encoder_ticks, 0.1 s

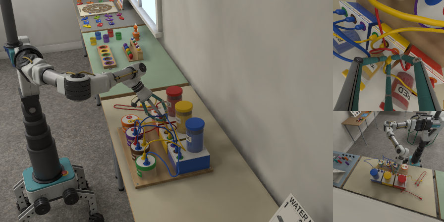R joints 115 72 -120 106 -122 69 139, 595 -469 151, 46 -35 -82, 20 94 -28, 13, tips 0 -11 197, 13 8 199, -11 7 198. Torso joints 311. Base. Camera -43 -1940 1224, 34 77 -54, 91 -42 -3
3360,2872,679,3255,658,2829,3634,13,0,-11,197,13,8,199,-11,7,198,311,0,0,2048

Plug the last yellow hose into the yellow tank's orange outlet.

3358,2877,682,3235,695,2819,3602,0,0,3,192,-9,-5,189,10,-6,189,311,0,0,2048
